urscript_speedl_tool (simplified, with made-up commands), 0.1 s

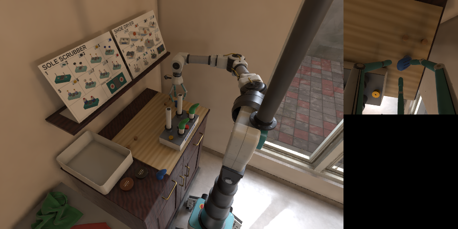R 36 904 1108, 0 100 0, 73 0 68, 61, tips 0 -37 199, 32 19 199, -32 19 199. Base. Camera 1019, 0 69 72, 100 0 0

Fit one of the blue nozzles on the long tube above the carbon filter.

speedl(in_tool([0.028, 0.047, 0.115, 0.00, 0.00, 0.00]), a=5)
rq_move(166)
set_thumb([0.000, 0.000, 0.000])
set_index([0.000, 0.000, 0.000])
set_middle([0.000, 0.000, 0.000])
set_base([0.000, 0.000, 0.00])
